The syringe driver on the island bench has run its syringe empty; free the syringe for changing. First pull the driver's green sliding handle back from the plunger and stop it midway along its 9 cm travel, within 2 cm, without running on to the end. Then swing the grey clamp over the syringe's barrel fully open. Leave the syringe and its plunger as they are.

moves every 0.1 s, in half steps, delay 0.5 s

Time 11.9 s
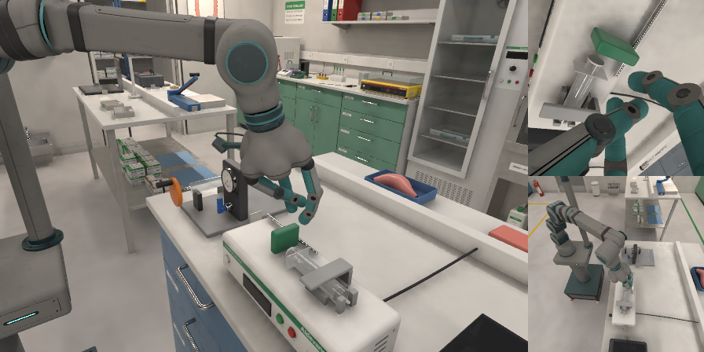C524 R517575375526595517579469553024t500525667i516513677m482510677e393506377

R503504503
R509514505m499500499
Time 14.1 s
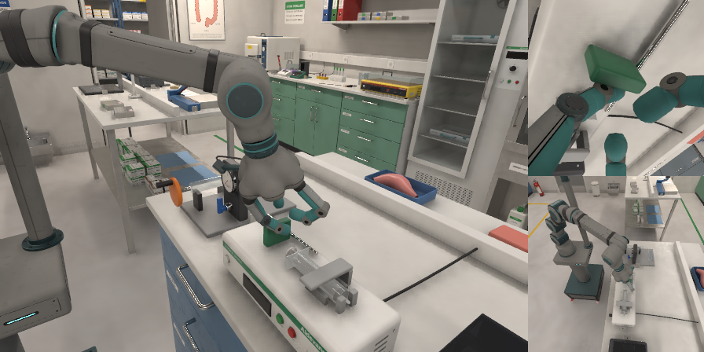C524 R515588384526595517579469553019t500501679i525514632m475514632e391505380

R492498491t500499500
R486496479
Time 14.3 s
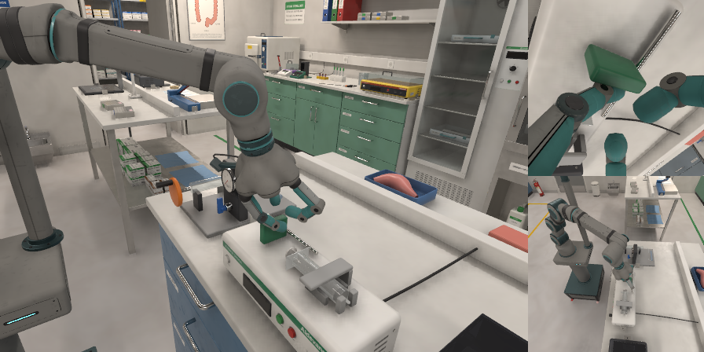C524 R513588387526595517579469553019t500500679i525514632m475514632e390504380

R478494462
R474494444503500499500
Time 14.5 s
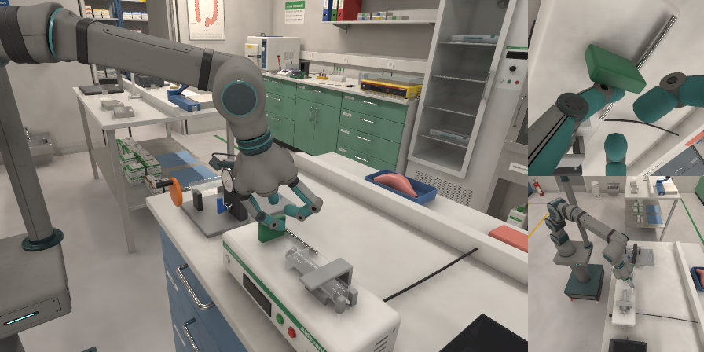C524 R513588387526595517579469553019t500500679i525514632m475514632e389504380

R475492427504500495500t500501500
R480496416504500493500
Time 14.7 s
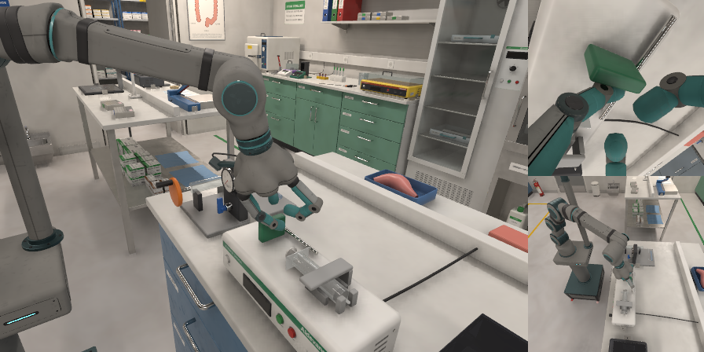C524 R513588387526595517579469553019t500500679i525514632m475514632e389504381

R489502409504500493500
R498508405504500493500
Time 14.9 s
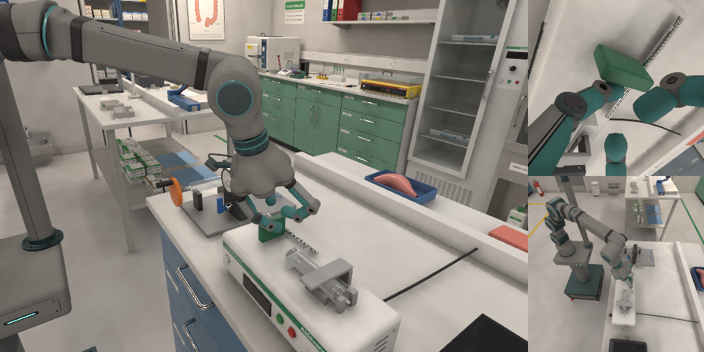C524 R511588384526595517579469553019t500500679i525514632m475514632e388503380

R513516410506500494500
R530522417506500494500
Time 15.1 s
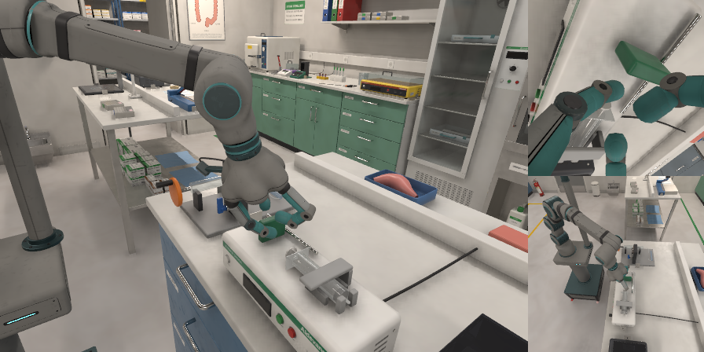C524 R508587377527594519578467553019t500499679i525514632m475514632e385502378

R537524430504500493500
R536520444502502492500
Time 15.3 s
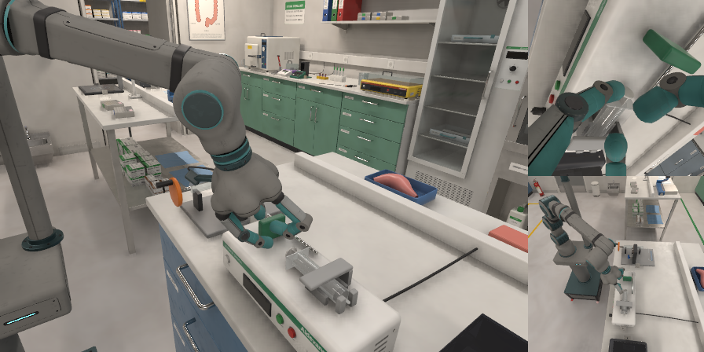C524 R506587368530593520577464552019t500500679i525514632m475514632e383500374

R535512467502502494500
R532508491
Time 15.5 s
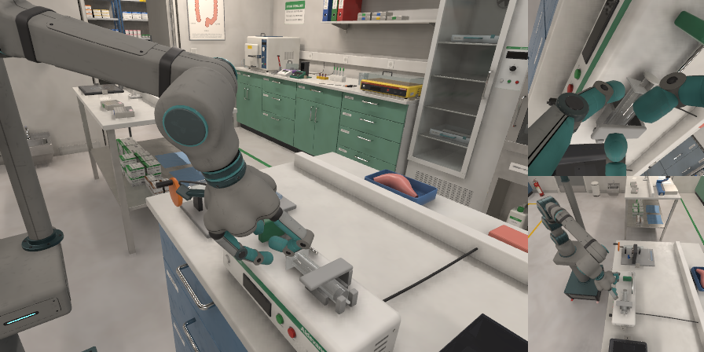C524 R506587360532592521576462552019t500500679i525514632m475514632e383500371

R529504507
R528502517
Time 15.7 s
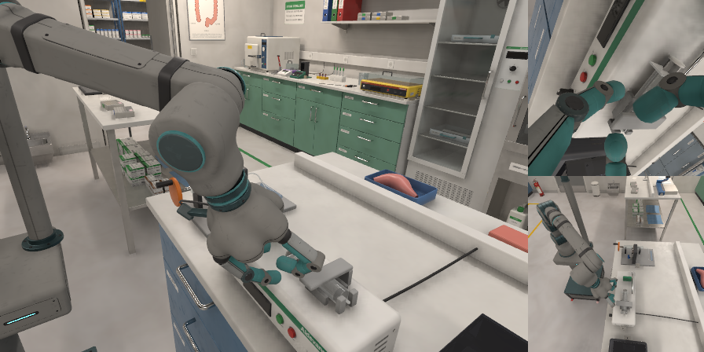C524 R510590349534591524575458551019t500500679i525514632m475514632e386503367

R524500516
R519500514
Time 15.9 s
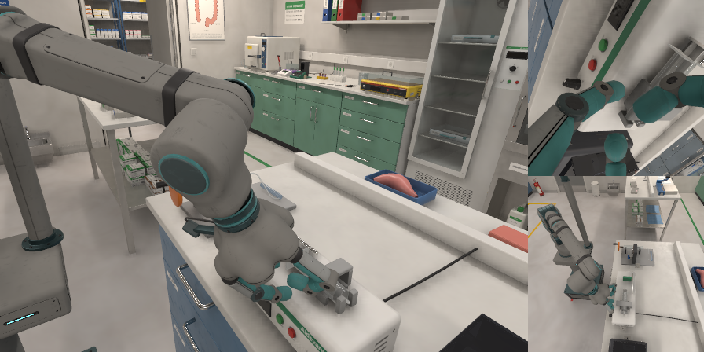C524 R514592344537590525574455550019t500500679i525514632m475514632e390506364

R510500509
R503500503
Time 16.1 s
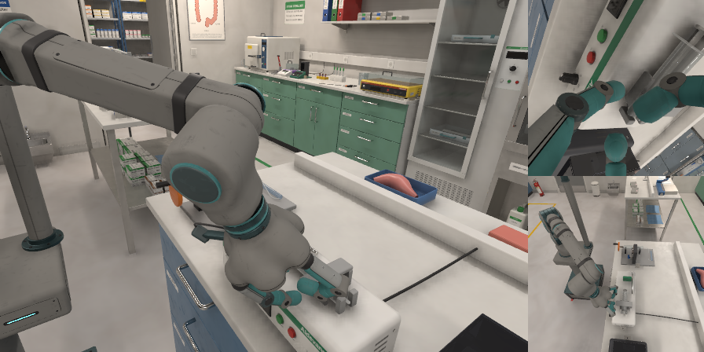C524 R518593344537589526574455550019t500500679i525514632m475514632e394508363

hold
hold
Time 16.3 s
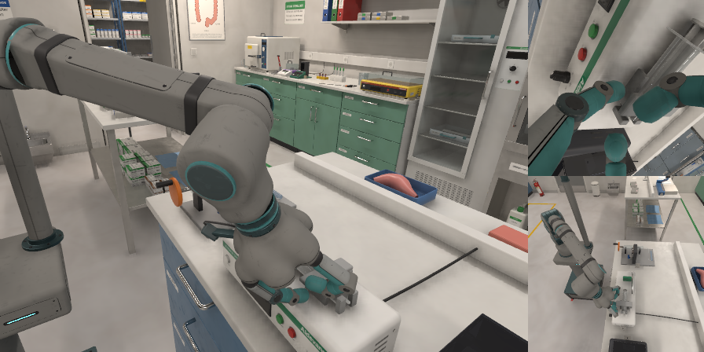C524 R521593346537589525574455550019t500500679i525514632m475514632e396510363

R502490501
R503482503
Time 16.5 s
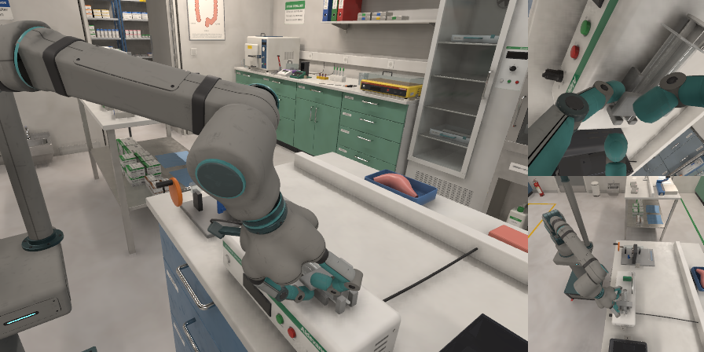C524 R523593347537589525574455550019t500500679i525514632m475514632e397511364

R507474504501500498500
R511470505
R515466511503500497500
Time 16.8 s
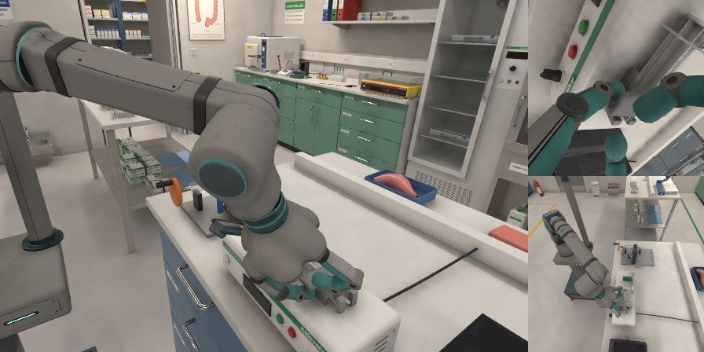C524 R523593347537589525574455550019t500500679i525514632m475514632e397511364

R522462515504500495500
R528464519504500493500
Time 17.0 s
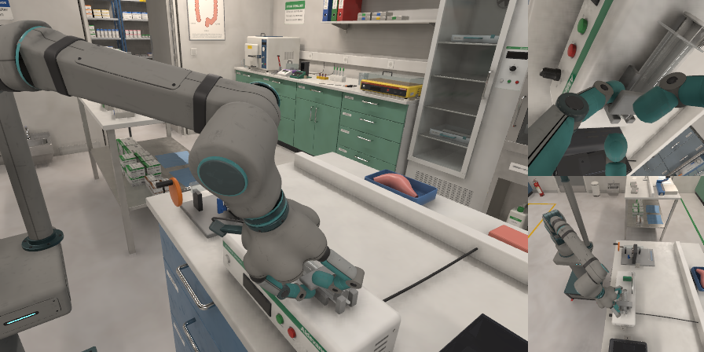C524 R523593347537589525574455550019t500500679i525514632m475514632e397511364

R531468522504498493500
R533472523504498493500
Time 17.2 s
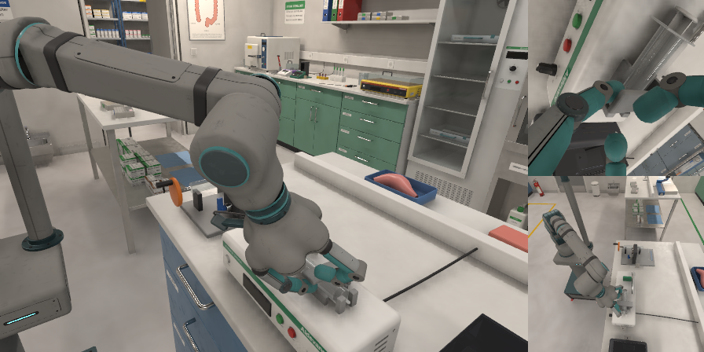C524 R524589348538589525574454550019t500500679i525514632m475514632e397511364

R537476524504500493500
R538482526507500492500
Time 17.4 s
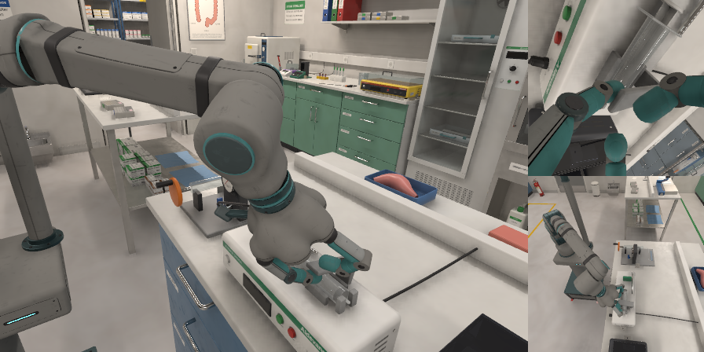C524 R526586349539588526573453549019t500500679i525514632m475514632e398511364

R538488526507500492500
R538492526505500491500t500503498
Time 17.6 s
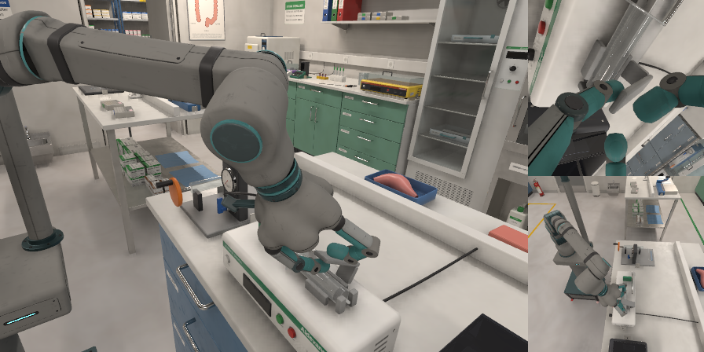C524 R529582351541587528572450548019t500499679i525514632m475514632e399512365

R538498526504500493500
R531502522504500495500
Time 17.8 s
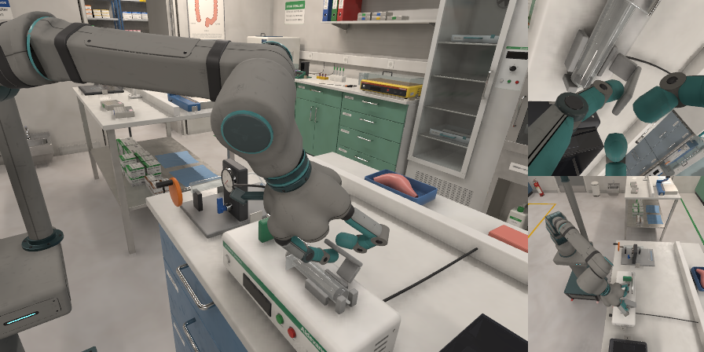C524 R532580353543586529571449548019t500499680i525514632m475514632e401513365

R522506515504500495500t500504498
R516504509
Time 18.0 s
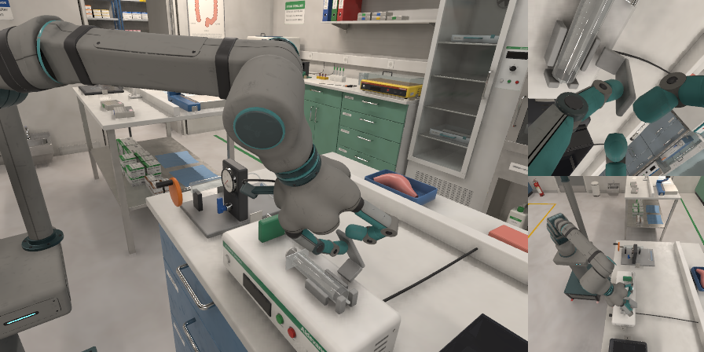C524 R536578356545584531569446547020t500498680i525514632m475514632e403515365

R512506508501500496500
R512506508501500496500
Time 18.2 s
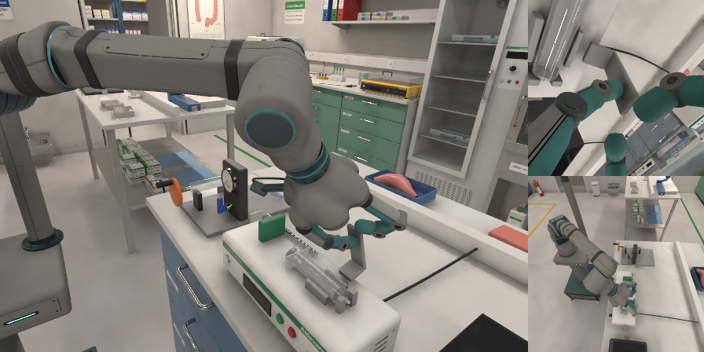C524 R540577359547582532568443546020t500498680i525514632m475514632e405517366

R510504507
Rt500501499
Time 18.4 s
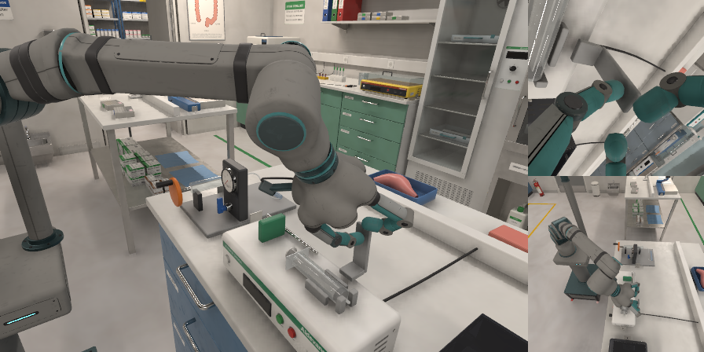C524 R545577362549581533567441545019t500499679i525514632m475514632e407520366

hold
Rt500501499
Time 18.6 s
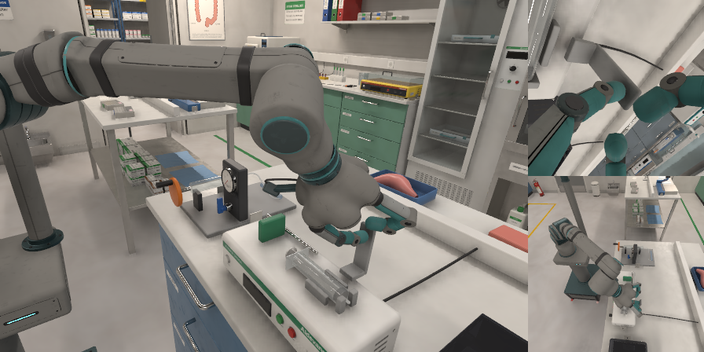C524 R546578363550580534566440545019t500501678i525514632m475514632e408521367

Rt500501500
R500500500
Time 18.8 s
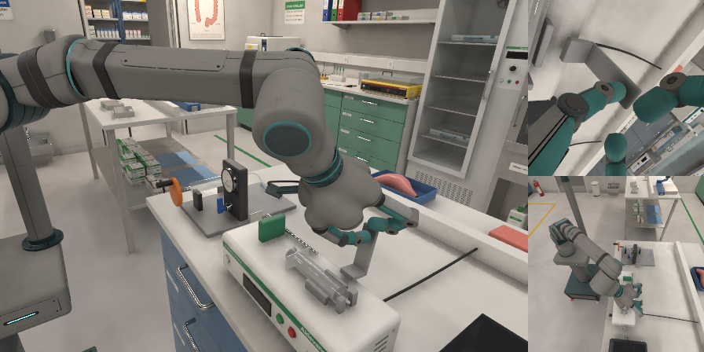C524 R548578364551579534565439545020t500501678i525514632m475514632e409522367

R491494495
R479488487
R462474474t500499500
R447464467
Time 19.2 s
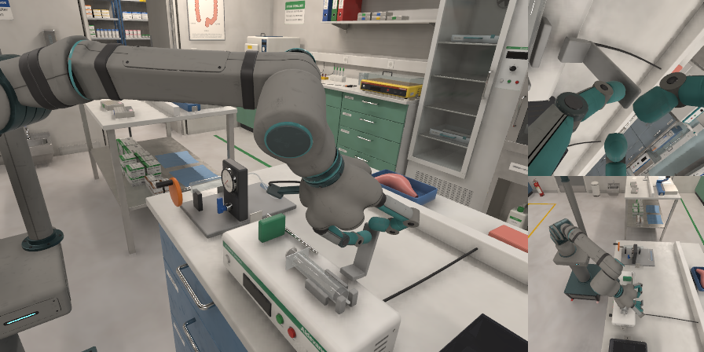C524 R548579364551579534565439545019t500501678i525514632m475514632e409522367

R437446468499500504500
R432438470496500507500
R431436474495500509500
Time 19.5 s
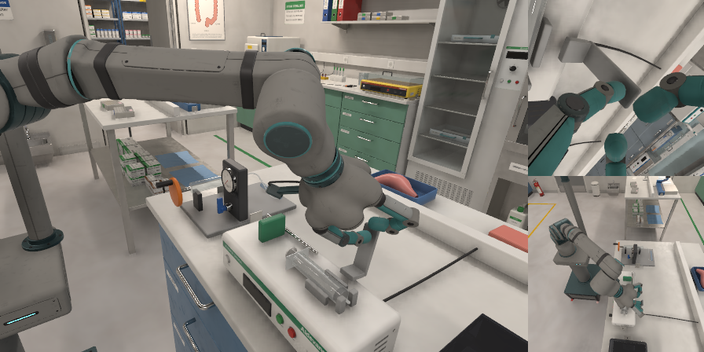C524 R548578364551579534565439545019t500501679i525514632m475514632e409521367

R435440480495500511500
R452456485495500509500
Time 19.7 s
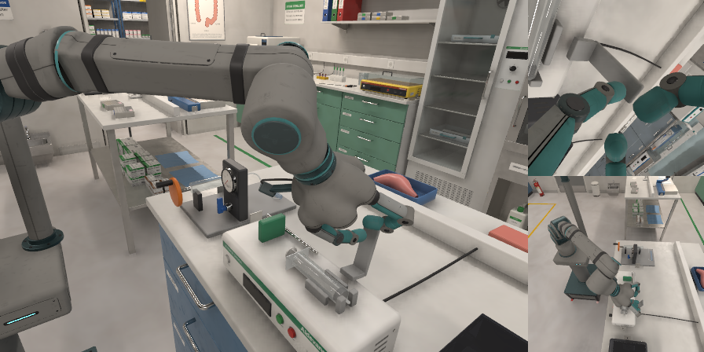C524 R543576361551579534565439545020t500501678i525514632m475514632e405518366

R471472491
R487488496499500504500
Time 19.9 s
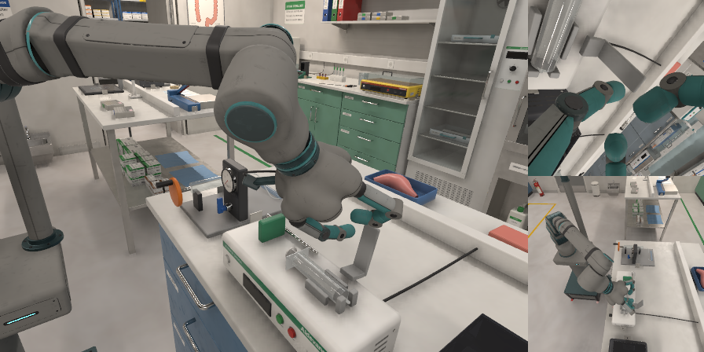C524 R537570357551579534565439545019t500500678i525514632m475514632e399512365

hold
hold
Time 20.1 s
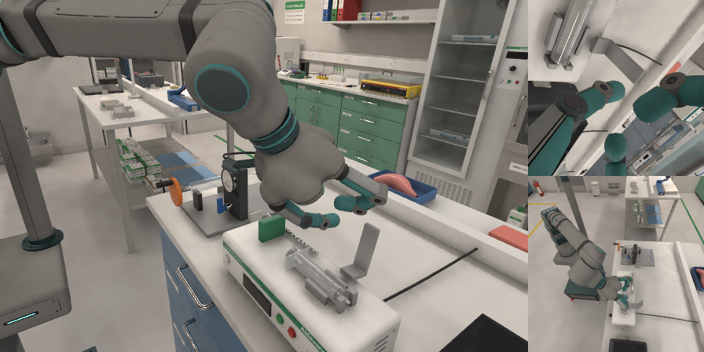C524 R529563355549581533567441546019t500500678i525514632m475514632e394507365

hold
Rt500499501m500500501
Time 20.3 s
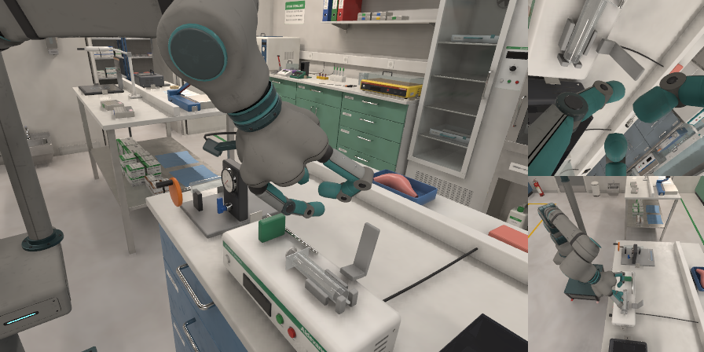C524 R523558353547583531569444546019t500500678i525514632m475514632e390504365

Rt500484507i504503514m496502514
Rt500458512i522513538m479512538
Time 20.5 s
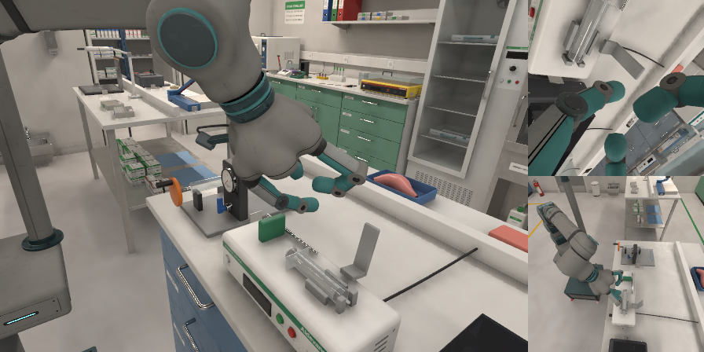C524 R522556352546583531569445547019t500500678i525514632m475514632e389504365

Rt500425507i549529545m451528545
Rt500422496i558534529m442534529
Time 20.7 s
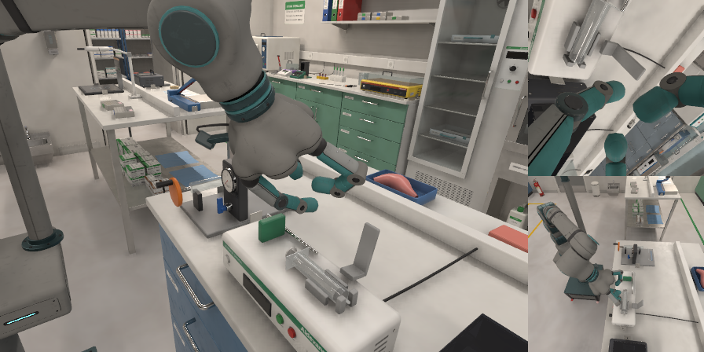C524 R522557352545584531569445547019t500500678i525514632m475514632e389504365

Rt500439489i540523509m460523509
Rt500468490i521512498m479513498
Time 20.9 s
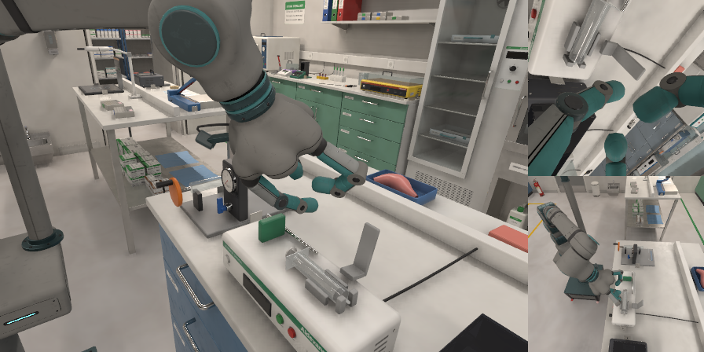C524 R522557352545584531570445547019t500499679i525514633m475514633e389504365

Rm492505498
hold
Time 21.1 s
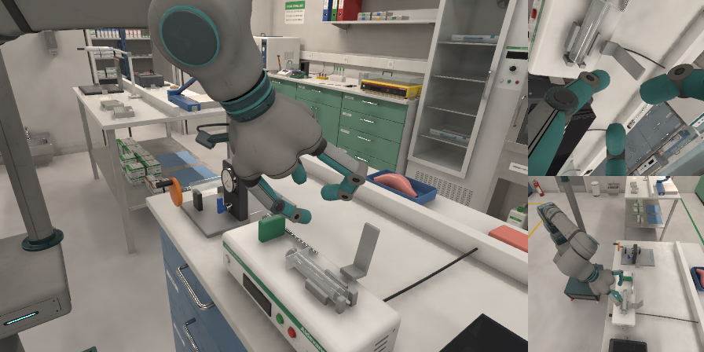C524 R522557352545584531570445547058t500470689i537522661m463521661e389504365

Ri502501500
hold
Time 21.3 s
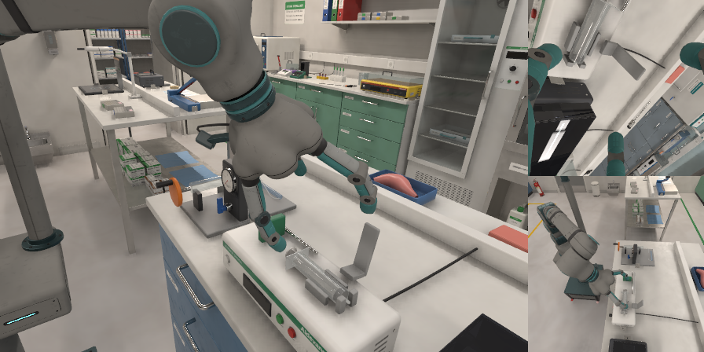C524 R522557352545584531570445547138t500426689i570541681m430540681e389504365

hold
hold
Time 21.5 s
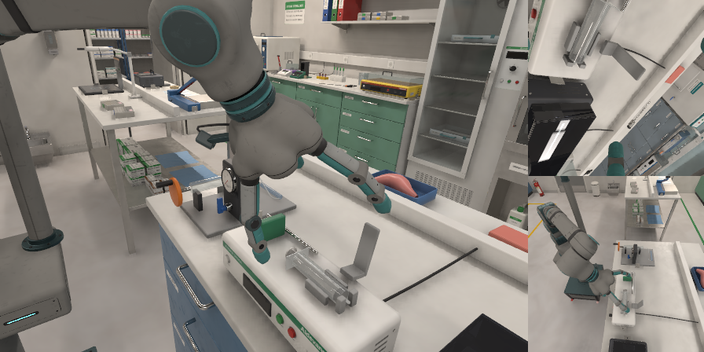C524 R522557352545584531570445547185t500396680i589551679m411551680e389504365

hold
hold
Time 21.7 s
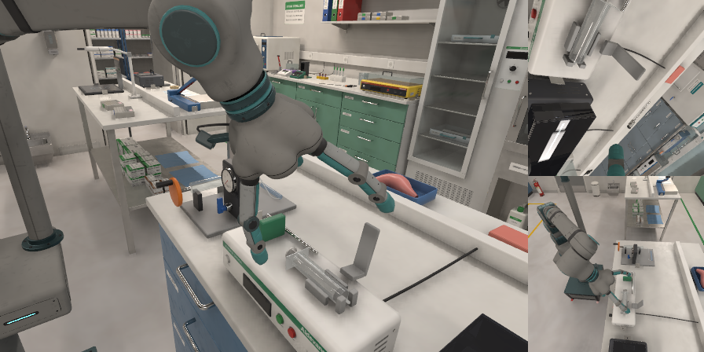C524 R522557352545584531570445547185t500395679i591553679m409553679e389504365

hold
hold
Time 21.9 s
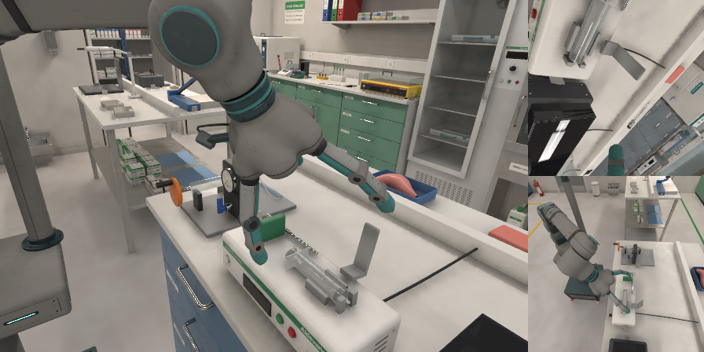C524 R522557352545584531570445547185t500394679i592553679m409553679e389504365

hold
hold
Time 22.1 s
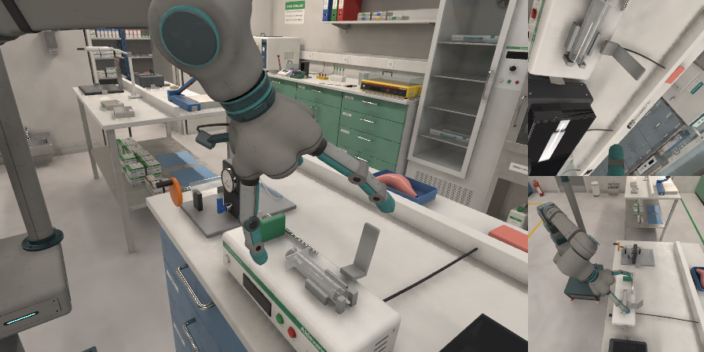C524 R522557352545584531570445547185t500394679i592553679m409553679e389504365

hold
hold
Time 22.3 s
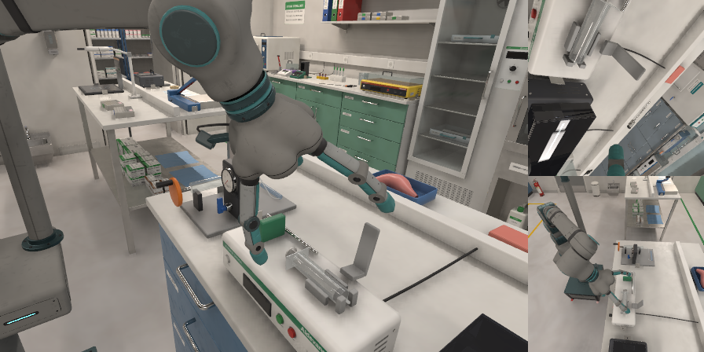C524 R522557352545584531570445547185t500394679i592553679m409553679e389504365

hold
hold
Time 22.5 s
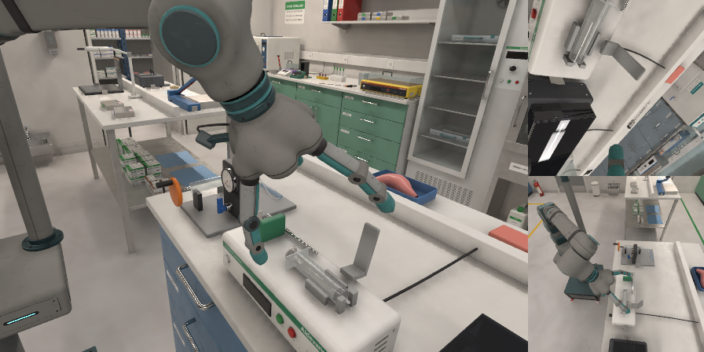C524 R522557352545584531570445547185t500394679i592553679m409553679e389504365

done
